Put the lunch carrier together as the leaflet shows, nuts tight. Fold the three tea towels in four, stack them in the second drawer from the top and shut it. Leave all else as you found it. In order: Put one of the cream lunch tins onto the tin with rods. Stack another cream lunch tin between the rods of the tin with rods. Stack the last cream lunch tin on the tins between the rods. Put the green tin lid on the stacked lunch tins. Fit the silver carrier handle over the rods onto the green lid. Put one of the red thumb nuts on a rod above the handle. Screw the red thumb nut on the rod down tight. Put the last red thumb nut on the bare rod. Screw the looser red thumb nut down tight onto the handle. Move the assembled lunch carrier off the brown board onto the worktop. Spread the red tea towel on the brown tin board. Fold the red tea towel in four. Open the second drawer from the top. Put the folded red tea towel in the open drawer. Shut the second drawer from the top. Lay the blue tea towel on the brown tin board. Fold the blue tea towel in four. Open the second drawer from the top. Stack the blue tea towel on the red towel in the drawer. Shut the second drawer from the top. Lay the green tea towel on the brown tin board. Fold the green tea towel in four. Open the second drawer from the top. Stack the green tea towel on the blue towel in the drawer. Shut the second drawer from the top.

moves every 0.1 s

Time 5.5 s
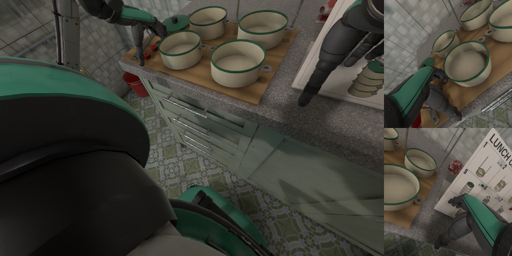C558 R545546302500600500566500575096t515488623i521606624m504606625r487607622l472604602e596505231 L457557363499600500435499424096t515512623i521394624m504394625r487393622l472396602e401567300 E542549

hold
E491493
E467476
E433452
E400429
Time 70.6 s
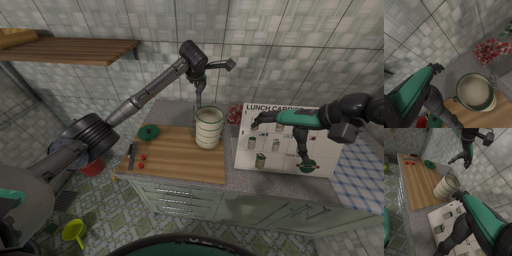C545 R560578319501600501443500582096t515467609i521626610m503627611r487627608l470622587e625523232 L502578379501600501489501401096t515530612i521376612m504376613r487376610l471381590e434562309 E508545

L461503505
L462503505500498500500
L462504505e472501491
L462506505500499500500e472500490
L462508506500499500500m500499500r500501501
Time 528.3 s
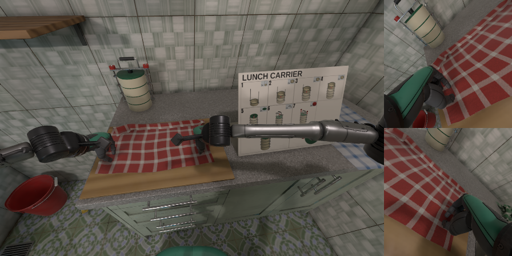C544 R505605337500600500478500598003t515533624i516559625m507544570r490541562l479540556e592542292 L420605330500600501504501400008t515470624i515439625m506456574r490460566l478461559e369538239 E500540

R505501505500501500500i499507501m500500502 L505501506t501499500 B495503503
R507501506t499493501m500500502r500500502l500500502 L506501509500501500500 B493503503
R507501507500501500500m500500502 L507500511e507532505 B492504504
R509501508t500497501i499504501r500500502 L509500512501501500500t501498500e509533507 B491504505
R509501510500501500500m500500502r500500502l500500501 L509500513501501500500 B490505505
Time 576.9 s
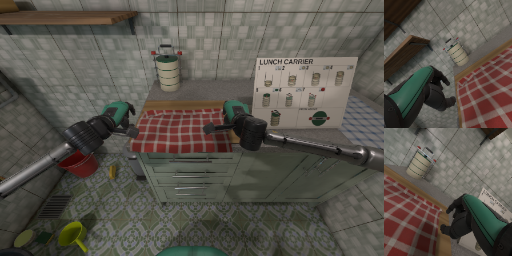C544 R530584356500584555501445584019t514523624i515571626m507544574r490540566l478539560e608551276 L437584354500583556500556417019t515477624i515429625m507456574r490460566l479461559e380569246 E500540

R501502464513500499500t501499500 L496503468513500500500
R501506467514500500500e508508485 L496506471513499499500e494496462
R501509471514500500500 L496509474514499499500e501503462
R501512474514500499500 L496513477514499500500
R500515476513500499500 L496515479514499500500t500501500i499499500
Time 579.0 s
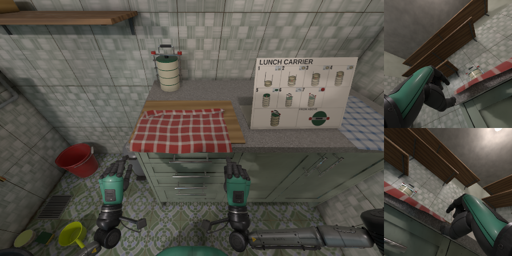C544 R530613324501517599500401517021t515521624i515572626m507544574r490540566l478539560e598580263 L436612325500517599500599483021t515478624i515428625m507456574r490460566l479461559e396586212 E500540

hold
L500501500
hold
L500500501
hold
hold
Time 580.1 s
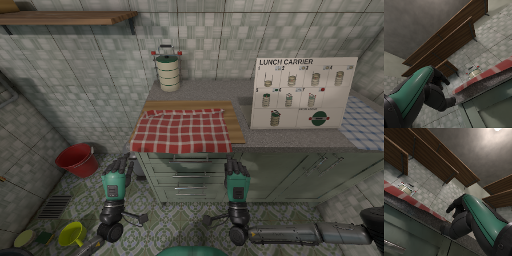C544 R532613328501516599500401516021t515522624i515572626m507544574r490540566l478539560e598579264 L436613329500515599500599485021t515478624i515428625m507456574r490460566l479461559e398588216 E500540

R507500520 L502500520502500500500t501499500
R505499516501500500500 L501500516i500501500
R502499511 L500500511t500499500
R501500509 L500500508t500496499i500503499m500500499e504504504
R500500508t500501500 L500500508t499500500i500501500m499500500e504504504
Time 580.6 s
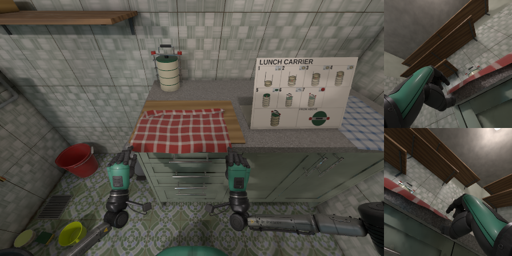C544 R534613336501514599500401514020t515522624i516571626m507544574r490540566l478539560e597579266 L436613337500513599500599487019t515476624i515429625m507456574r490460566l479461559e401592221 E500540

R500500508 L500500508t500496500i500503500e503503504
R500499507 L500499507t500493499i500506499m500500497r500500497l500500498
R500499505 L500499505t500501500i500499500m500500501r500500501l500499500
R500499503t500503500i500497500 Lt500501500i500500501m500500501r500500501
R500499501t500504499i500494499 L500499501t500499500i500500501r500500501l500500501
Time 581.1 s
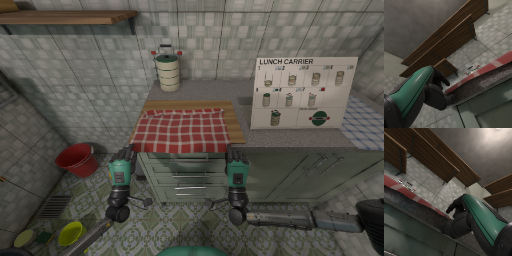C544 R534613339501514599500401514018t515524624i516571626m507544574r490540566l478539560e597578267 L436612340500513599500599487015t515474624i515431625m506457574r490460566l479461559e402593223 E500540

R500498500t499502500i499496500 Lt500493499i500507499m500500498r500499498l500500499
Rt500502500i500496499 L500498500t501485497i501514496m500500497r500500497l500500497
R500498500t500507499i501492498m500500498r500500498l501500498 L500498500t501486496i501513496m500500497r500500497l501500497
R500498500t500503500i500496500m499500500r499500500l501500500 L500498500t501486496i502513496m500500497r500500497l501499497
R500498500t500504500i500497500r500500501 L500498500t501493498i501506499m500500497r500500497l501499498
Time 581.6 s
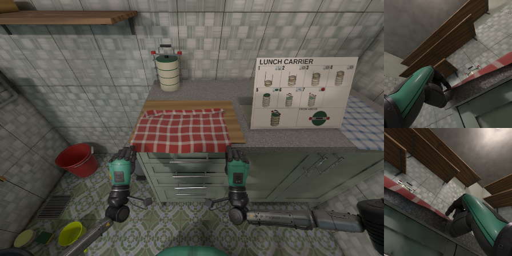C544 R534612339501514599500401514007t515530624i516561624m507544573r490540565l479539559e597578267 L436612340500514599500599486000t516460621i517445622m506457570r490460563l479461556e401593223 E500540

R500498500t500502501i500499501l500500501 L500498500t500492498i501508498m500500497r500500497l501499498
R500498500t500503500i500496500m500500501 L500497500t500491497i501509497m500500497r500500497l500500498
R500498500t500504500 Lt501489496i502510496m500500497l500500498
R500498500t499505500i500496500 L500498500t501489496i502511496m500500497r500499497l500500498
Ri500496500 Lm500500497l500499498
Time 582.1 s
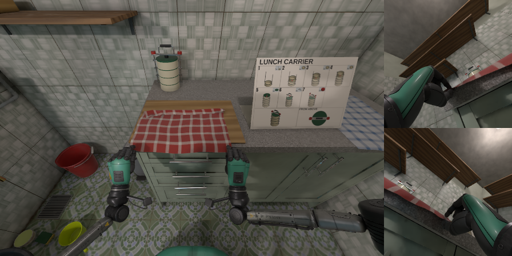C544 R534611339501514599500401514002t515534624i516558625m506544574r490540566l479539560e597578267 L436611340500514599500599486000t517458621i517446623m506457566r490460559l479460553e401592222 E500540

R500499500t500504500i501496500 Lm500499498
Rt500505500i500495500 Lt501488496i502511496m500499498r499499499l500499499
Rt500505500i500495500 Ll500499499
Rt500505500i501495500 Li502512495m500499499r499499499
Rt500506500i501493499 Lt500487495r500499499
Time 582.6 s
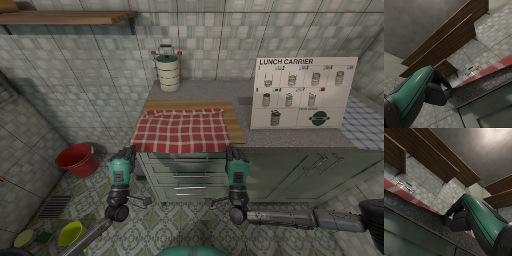C544 R534610339501514599500401514000t515539625i516554626m506544574r490540566l479539560e597578267 L436611340500514599500599486000t517458622i518446623m506455563r490458557l478458551e401592222 E500540

Rt500508499i501493498 Li501513495
Ri500496499 Lr500499499
Rt501510496i502489496m500500499r500500499l500500499
Rt502518493i504481493m500500497r500500497l500500497 Lt501486495
Rt503523490i505474489
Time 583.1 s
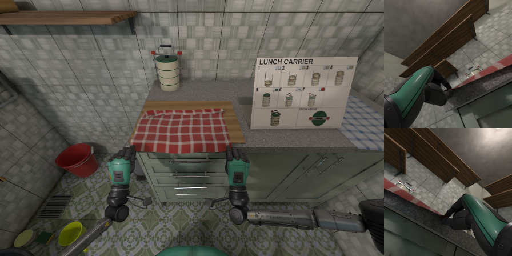C544 R534611339501514599500401514000t515540625i516554626m506544573r490540565l479539559e597578267 L436611340500514599500599486000t516458622i517446624m506455563r490457556l478458551e401592222 E500540

Rm500500497r500500497l501500497 Li503513494
Rm500500497r500500497l501501498 Lt501486494i503514494
Rm500500497r500500497l501501498 L500499501
R500497501499500500500m500500497r500500497l500500498 L500496502499500500500
R499493501497500500500m500500497r500500497l500500498 L500493502497500500500
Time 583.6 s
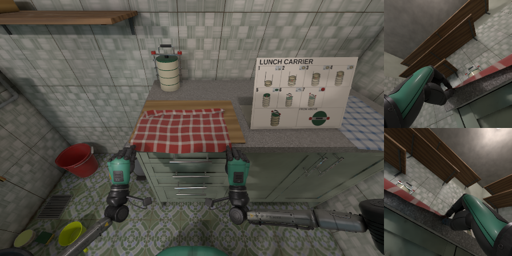C544 R534610339501514599500401514000t515540625i516553626m506544569r491540561l479540555e598577267 L436610340500514599500599486000t517458623i518446624m506455563r490457556l478458551e401592222 E500540

R498487503493500500500m500500497l500500498 L499486504493500500500
R497480504490500500500m500500497r500501497l500501498 L498479505490500500500
R496474506488500500500m500500497l500501498 L497472506488500500500
R495471507487500500500e515480501 L497470505486501501500e499494482
R495467506486500500500m500501498r499501499l500501499e514479502 L497467505486501501500e508500481
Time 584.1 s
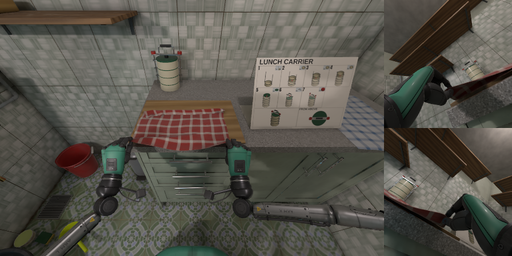C544 R532600341501533594500405533000t515540625i516553626m506544564r491541557l479541552e605570266 L435600342500533594500594467000t517458622i519446624m506455563r490457556l478458551e398588215 E500540

R495466506486499500500e513480501 L496465505487500500500e514506485
R495468505488499501500r499501499e510482501 L497466505489500500500e503501496
R496472505489500501500r500502499 L499470504490501500500e477485512
R496474506488500500500 L499474505488501500500
R496475507486500500500 L498477506486500500500
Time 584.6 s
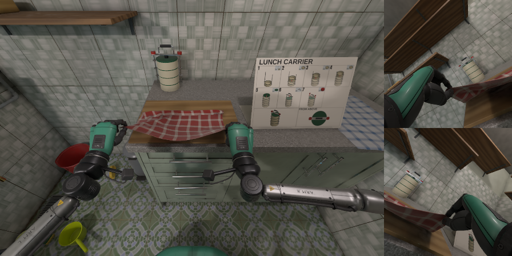C544 R530586344500552586501414552000t515540625i516553626m506545563r490542556l478542551e609561268 L434585345501551586500586449000t517458622i519446624m506455563r490457556l478458551e391583217 E500540

R497472507486500500500 L497475506485500500500
R497468507486500500500 L498471507484500500500
R497465507486500500500 L498468507485500501500
R496465508486500500500e497479515 L497468507485501501500
R495466508486500500500e495478517 L497468508485501500500
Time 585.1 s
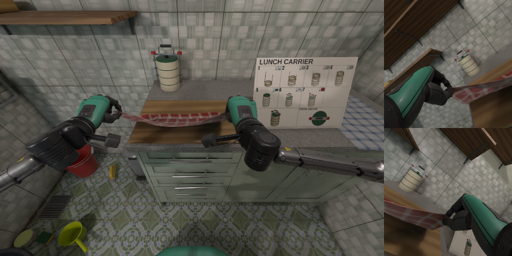C544 R528568348500574568501432574000t515540625i516553626m506545563r490543556l478542551e610551273 L432568348500574568499568426000t517458622i519446624m506455563r490457556l478458551e373558235 E500540

R496467508486500500500e493479517 L496467508485500500500
R497469507485500500500 L495469507486499500500
R496472505485500500500 L497471506486500500500
R496472502486500500500 L498472504486501500500
R495471500488499500500 L497470501488501500500
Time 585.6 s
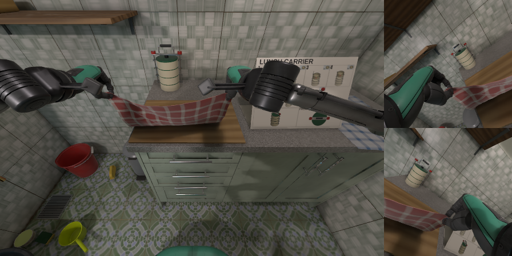C544 R526552350501589546501454589000t515540625i516553626m506545563r490543556l478542551e605541282 L430552351500589546500546411000t517458622i519446624m506455563r490457556l478458551e373550250 E500540

R494470497490499500500 L495468497491501500500
R493469492491500500500 L494468492492500500500
R492472486491501500500e487481513 L492472486492500501500
R492478480491500500500 L491478481491500501500
R494491476492500500500 L492491477492500500500
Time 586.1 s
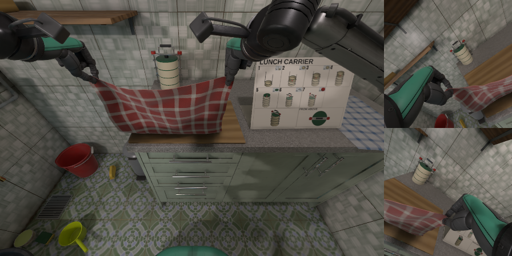C544 R522538344500595530500470595000t515540625i516553626m506545563r490543556l478542551e599533288 L426538345500595530499530405000t517457622i519446624m506455563r490457556l478458551e375547258 E500540

R497508475 L496508475
R499521482 L499521481
R500527495501500500500 L501527494
R500528509 L501527509
R500526520501500500500 L501525521501500499500
